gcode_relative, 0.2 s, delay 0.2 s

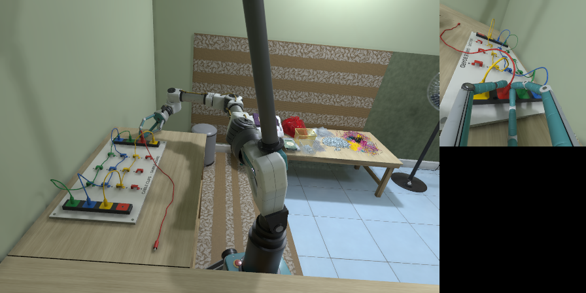R 515 -572 61, 65 70 -31, 72 -69 -5, 10, tips 0 -21 199, 6 -1 198, -7 3 199. Base. Camera 465 719 732, -25 -83 -49, -97 24 8

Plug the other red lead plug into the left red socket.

G91 G1 X-11.3 Y-8.6 Z46.5 A-0.4 B-0.4 C0.9 S24.7
M100 (thumb) 0.0 -0.2 1.1
M100 (index) 2.9 2.4 0.5
M100 (middle) -3.8 2.1 0.0
